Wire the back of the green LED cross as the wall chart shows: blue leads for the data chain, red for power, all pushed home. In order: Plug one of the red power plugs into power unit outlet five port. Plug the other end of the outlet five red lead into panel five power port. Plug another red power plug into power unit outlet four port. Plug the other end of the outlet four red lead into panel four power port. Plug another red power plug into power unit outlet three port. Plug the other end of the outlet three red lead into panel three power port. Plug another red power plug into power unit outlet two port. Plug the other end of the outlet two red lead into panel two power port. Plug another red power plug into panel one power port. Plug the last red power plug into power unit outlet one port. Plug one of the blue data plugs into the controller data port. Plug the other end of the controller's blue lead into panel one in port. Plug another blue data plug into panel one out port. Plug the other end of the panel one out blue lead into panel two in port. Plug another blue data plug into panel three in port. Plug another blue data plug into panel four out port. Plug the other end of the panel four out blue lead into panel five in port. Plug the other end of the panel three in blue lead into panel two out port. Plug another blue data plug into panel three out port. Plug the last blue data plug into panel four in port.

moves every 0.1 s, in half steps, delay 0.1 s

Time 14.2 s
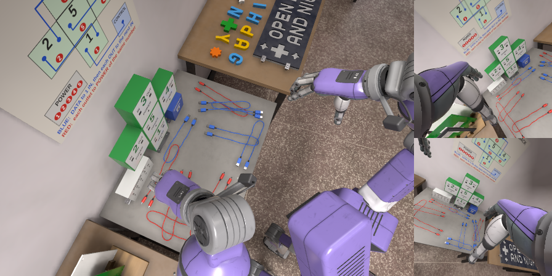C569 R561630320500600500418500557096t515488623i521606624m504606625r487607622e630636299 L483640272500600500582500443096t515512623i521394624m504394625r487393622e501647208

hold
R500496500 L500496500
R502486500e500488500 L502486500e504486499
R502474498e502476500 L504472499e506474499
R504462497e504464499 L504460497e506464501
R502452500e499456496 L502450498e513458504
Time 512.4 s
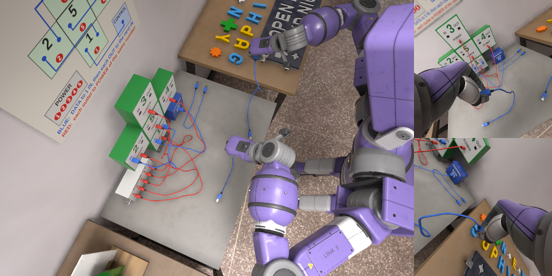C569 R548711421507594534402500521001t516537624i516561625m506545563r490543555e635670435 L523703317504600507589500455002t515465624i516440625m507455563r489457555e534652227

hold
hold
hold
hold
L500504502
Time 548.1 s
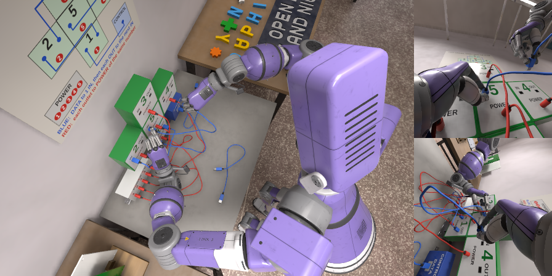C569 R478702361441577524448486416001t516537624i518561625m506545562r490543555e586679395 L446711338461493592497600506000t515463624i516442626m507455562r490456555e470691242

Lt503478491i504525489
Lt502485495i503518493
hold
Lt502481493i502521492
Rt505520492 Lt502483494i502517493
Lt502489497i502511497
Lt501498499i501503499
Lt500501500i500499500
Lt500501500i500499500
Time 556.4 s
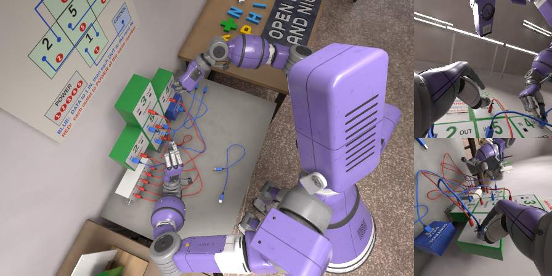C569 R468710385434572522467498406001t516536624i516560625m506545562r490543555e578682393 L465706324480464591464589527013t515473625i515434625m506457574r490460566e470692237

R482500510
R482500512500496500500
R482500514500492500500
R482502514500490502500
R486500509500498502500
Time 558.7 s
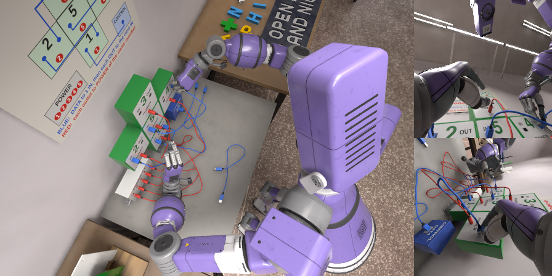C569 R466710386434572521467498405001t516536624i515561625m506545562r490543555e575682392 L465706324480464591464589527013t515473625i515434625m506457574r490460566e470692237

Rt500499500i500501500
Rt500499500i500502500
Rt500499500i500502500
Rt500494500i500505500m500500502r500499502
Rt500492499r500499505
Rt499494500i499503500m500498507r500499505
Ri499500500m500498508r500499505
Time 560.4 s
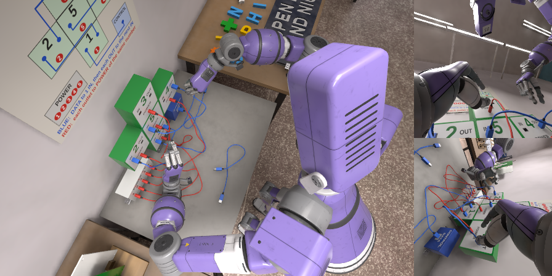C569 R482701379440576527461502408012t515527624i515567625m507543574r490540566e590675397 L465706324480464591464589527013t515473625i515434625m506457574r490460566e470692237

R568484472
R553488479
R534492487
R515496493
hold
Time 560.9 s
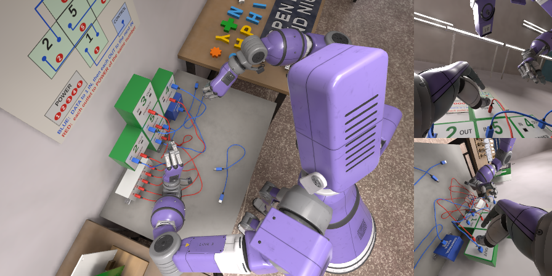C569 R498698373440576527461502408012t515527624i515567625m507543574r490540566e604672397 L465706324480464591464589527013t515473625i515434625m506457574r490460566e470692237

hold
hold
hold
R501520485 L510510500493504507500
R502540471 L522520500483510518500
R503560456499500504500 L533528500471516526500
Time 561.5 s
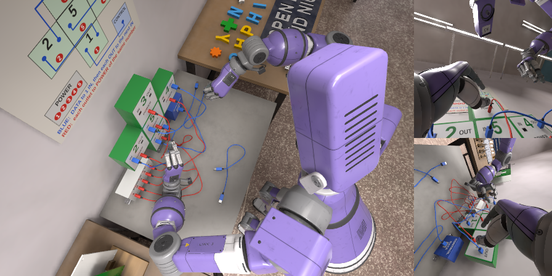C569 R498699372441576526461502408013t515527624i515567625m507543574r490540566e605672397 L466706324482466592463589526013t515473625i515434625m506457574r490460566e470692237

R505570446 L539532500461518528500
R507576442499502506500 L543534500454518526500
R506578440e496532493 L545534501449518522500
R505576442501500504500 L545532501444516515500
R505570446501500504500 L541528502445514509500
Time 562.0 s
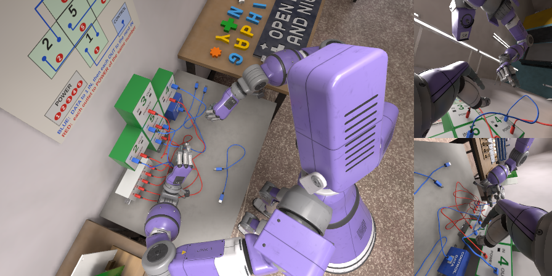C569 R500717358438574527460500408012t515527624i515567625m507543574r490540566e605680396 L477716325500498600445584502013t515473625i515434625m506457574r490460566e467682230

R505556456501500504500 L533522502454510503500e493448485
R503534473501500504500 L523514502469506500500
R502518487 L513508502484504499500
hold
hold
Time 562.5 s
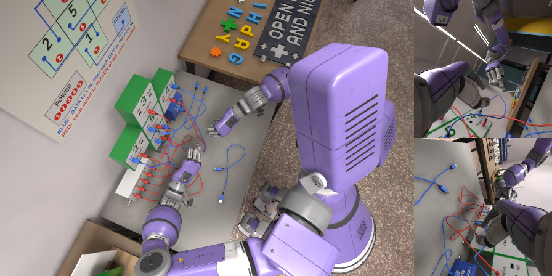C569 R500729349436572527460499408012t515527624i515567625m507543574r490540566e604688393 L485722325507531595442578479013t515473625i515434625m506457574r490460566e466671226

hold
B500499502
B499495506
B497490512
B496484520
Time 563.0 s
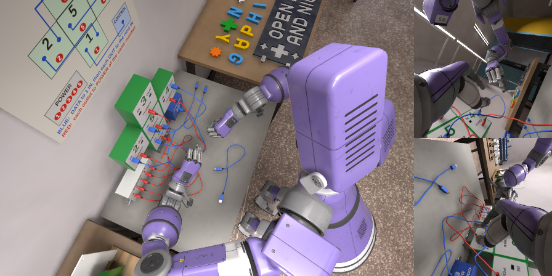C569 R500729349436572526461499408012t515527624i515567625m507543574r490540566e604688394 L485723324507532595442579478013t515473625i515434625m506457574r490460566e467671226

L502498502 B495479526
B494475532
B493471537
B492468542
B491465545
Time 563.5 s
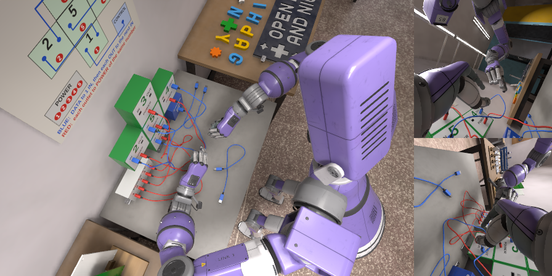C569 R502729348433572519472499404012t515527624i515567625m507543574r490540566e600688403 L489722322496532595445578472013t515473625i515434625m506457574r490460566e481671223

B491463547
B491461549
B492462549
B492462548
R498500498 B492463547
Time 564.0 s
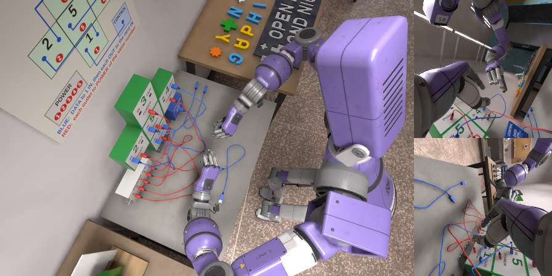C569 R505729346431572507489499401012t515527624i515567625m507543574r490540566e592688418 L497722319480532593451578462013t515473625i515434625m506457574r490460566e505671219

B492466544
B492468541
B493472536
B494476531
B495481525
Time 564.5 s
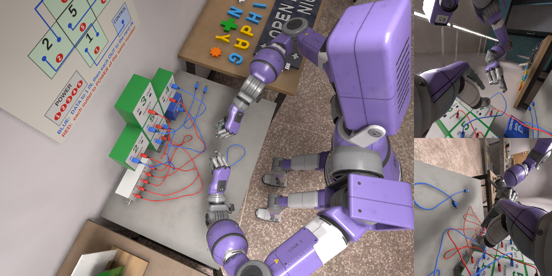C569 R507729346431572497504499400012t515527624i515567625m507543574r490540566e582688430 L504722317466532589457578455013t515473625i515434625m506457574r490460566e528671220

B496485520
B498490512
B499495506
hold
hold
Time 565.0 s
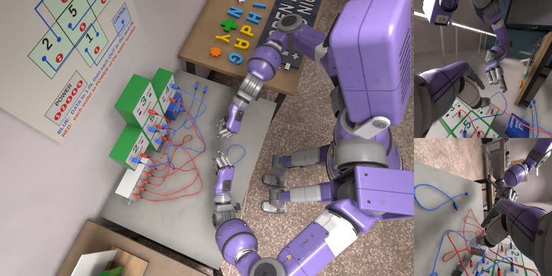C569 R508729346431572493509499400012t515527624i515567625m507543574r490540566e578688434 L506722317461532587459578453013t515473625i515434625m506457574r490460566e537671222

hold
hold
hold
R502510491 L501506494494490501500e518504480
R507520482 L501514485486476503500
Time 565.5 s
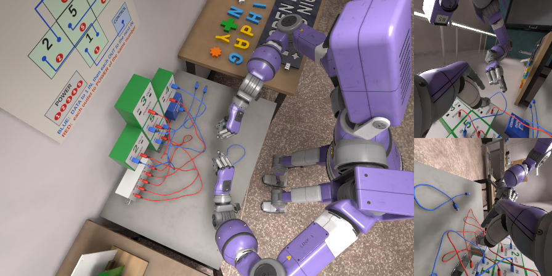C569 R508729345431572493509499400012t515527624i515567625m507543574r490540566e578688434 L506723317461532586459578453013t515473625i515434625m506457574r490460566e537671221

R511528473500502502500 L502520479480466500500e549508451
R512534469 L502524477475458499500e563518447
R514538467498502502500 L501524475473454495500e567522450
R514538467 L501524473474454493500
R514538467500502502500 L501524475475454489500
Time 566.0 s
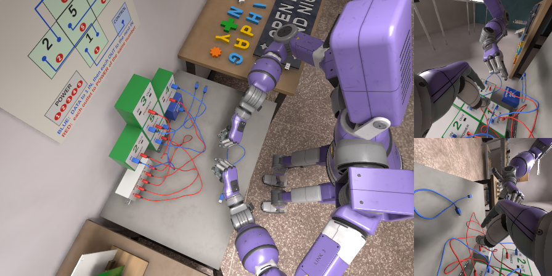C569 R511738338430571494508499400012t515527624i515567625m507543574r490540566e577696430 L505729310436548559482566427013t515473625i515434625m506457574r490460566e550675210

R512538467500504502500 L500524478477454486500
R512538467 L498524478476454484500
R512538467 L495526476478452480500e482502512
R514538467498502502500 L493528477481450475500e466502523
R514540467 L493530475482448473500e459506531
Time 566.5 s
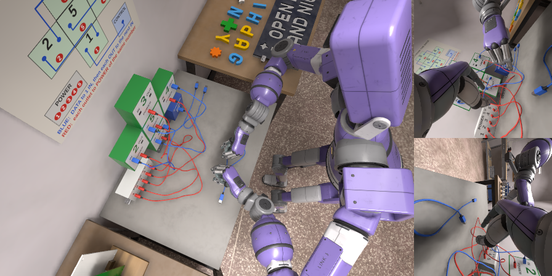C569 R514748329429570495506499400012t515527624i515567625m507543574r490540566e578708422 L504736303428567518525549417013t515473625i515434625m506457574r490460566e555678208

R514538467500502502500 L493528475484448473500e458510535
R514538467500502500500 L491528473488446472500e455512540
R512538469 L489528474492448471500
R512536469498502502500 L489524476494450473500
R509528476 L490518480498458478500
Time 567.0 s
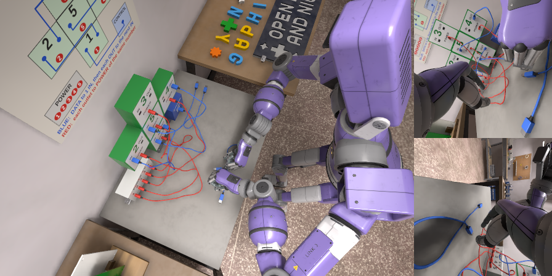C569 R517758321428570496504498400012t515527624i515567625m507543574r490540566e581718414 L503744295448584482570529435013t515473625i515434625m506457574r490460566e544681216

R507518482 L493512485499470486500
R504508491 L494506493500484492500
hold
L498500500
hold
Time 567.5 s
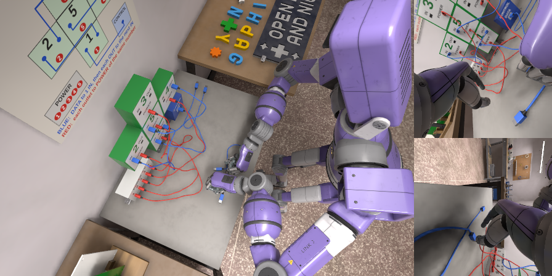C569 R519761317428569496503498400012t515527624i515567625m507543574r490540566e583722410 L502746292461588473583521449013t515473625i515434625m506457574r490460566e541682220

R498502500
R487514498
R475526499
R469532498
R471532498
R477528498
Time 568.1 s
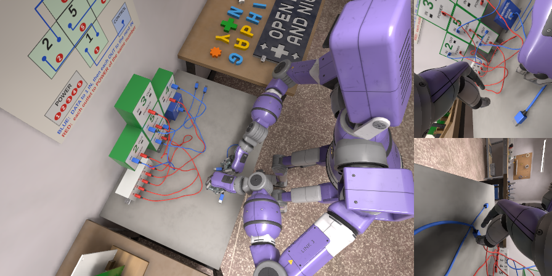C569 R514767317428569496503498400012t515527624i515567625m507543574r490540566e581722408 L502747292461588473583521449013t515473625i515434625m506457574r490460566e541682220

R485520499
R492510500
R498504500502502500500
Rt502500500
R500504502500500500500
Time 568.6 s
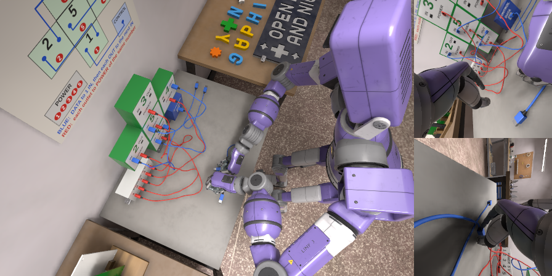C569 R511770317427569497503499400012t514528624i515567625m507543574r490540566e579723406 L502746292461588473583521449013t515473625i515434625m506457574r490460566e541682220

Rt502500501
hold
Rt502501501i500497500
Rt502505500i501495500
Rt502506500i501495500
Rt502507500i501494500
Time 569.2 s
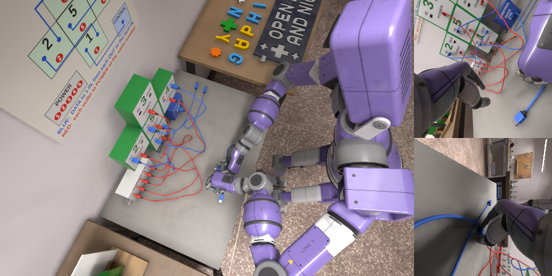C569 R511770317427568496503498400010t513529625i515565626m507543574r490540566e580723406 L502746292461588473583521449013t515473625i515434625m506457574r490460566e541682220

Rt502506500i501493500
Rt501506500i501493500
Rt501507499i501492499
Rt501503499i501492499
Rt502508497i502488496m500501499r500500499
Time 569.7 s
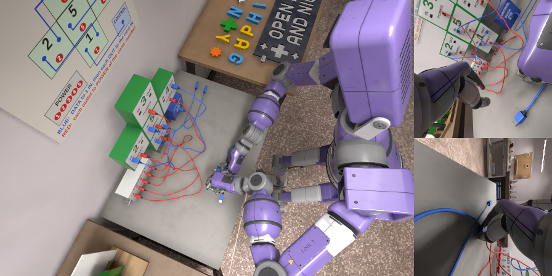C569 R511770317427568496503498400001t514536625i515561627m507543574r490540566e579723406 L502746292461588473583521449013t515473625i515434625m506457574r490460566e541682220

Rt502516494i503481493m500500497r500500497
Rt503523491i505475489
Rm500500497r500500497
R501502504m500500497r500500497
R503490504m500500497
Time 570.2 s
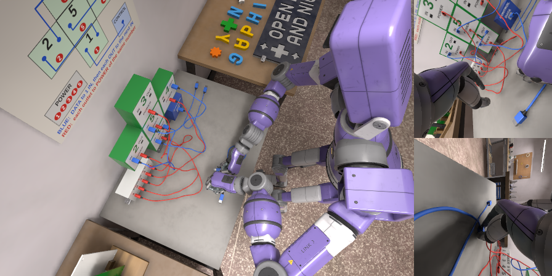C569 R511770317427568496503498400000t514537624i515559626m507544571r490540563e579723406 L502746292461588473583521449013t515473625i515434625m506457574r490460566e541682220

R507472505m500500497r500500497
R510452508t502516494i503482493m500500497r500501497 L504504501498496500500
R516442519500498498500t501510497i502488496m500500497 L511510502494492499500
R525444542499496494500m500500497r500501497 L522526508485486497500
R532448567498492492500t502512496i502487496m500500497r500501498 L533540512476480495500e463540571
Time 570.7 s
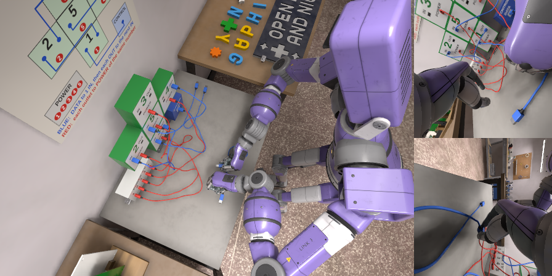C569 R514760320428569496504498400000t514536625i516559626m507544566r490541558e579720410 L503748292462587469585519451013t515473625i515434625m506457574r490460566e540684222

R535456583498492492500t502515495i503485495m500501498 L542550514470476492500
R536458587498492492500t502517494i503483494m500501498r500501499 L544552514468476492500
R530470567498492492500t502519493i503481492r500501499 L537542511474480493500
R519480545t503521492i503479491 L524526507482486493500
R509490525t503523491i504477490 L513514504
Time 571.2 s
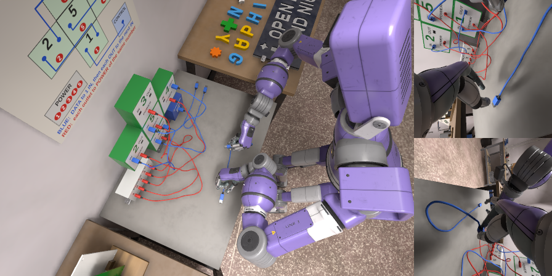C569 R522749338433574490511496401000t514536624i516558626m507545563r490543556e584702430 L513759294476579443594504465013t515473625i515434625m506457574r490460566e533697241

R504496509500498498500t503520492i504480492
Rt502514495i502486495
Rt503511497i499489496
hold
hold
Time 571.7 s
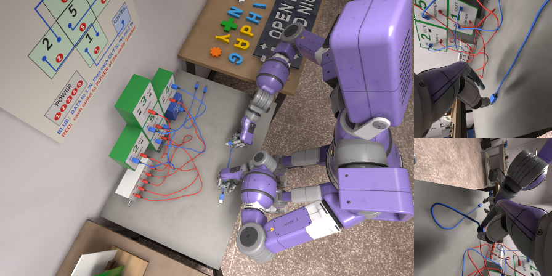C569 R523749341434574489511496401001t514536624i517559626m507545563r490543556e586698433 L515760294478578441594502467013t515473625i515434625m506457574r490460566e533699244

hold
L498502498
L496516491
L492530481498498500500
L491538475
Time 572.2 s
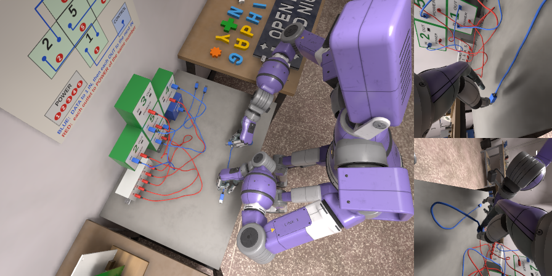C569 R523749341434574489511496401001t515536625i516559626m507545563r490543556e586698433 L514762293478578441594502467013t515473625i515434625m506457574r490460566e533699244

L491536477500498500500e506502491
L494530483
L496520489
L499512494
hold
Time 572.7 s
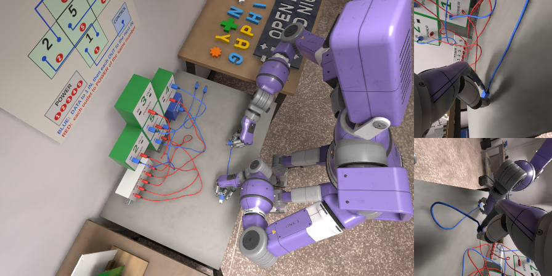C569 R523748341434574489511496401001t515536625i516559626m507545563r490543556e586698433 L512770288479577440595502468013t514473624i515434625m506457574r490460566e535700241

Lt502500500
hold
Lt502497500i500503500
Lt502495500i501505500
hold
Lt502494500i501507500
Lt502495500i501507500
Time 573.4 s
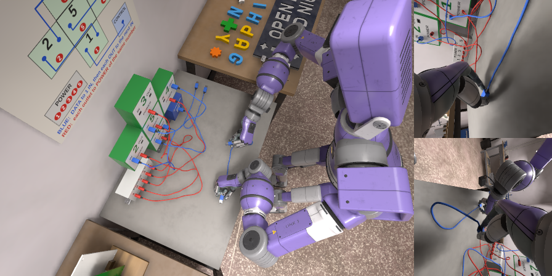C569 R523749341434574489511496401001t515536625i516559626m507545563r490543556e586698433 L512770288478577440595502468009t514470624i515435626m506457574r490460566e535700241

Lt501495500i501508499
Lt501494500i501510499
Lt501494500i501510499
Lt501495498i501509497
Lt502487495i503516494m500500498r500500498
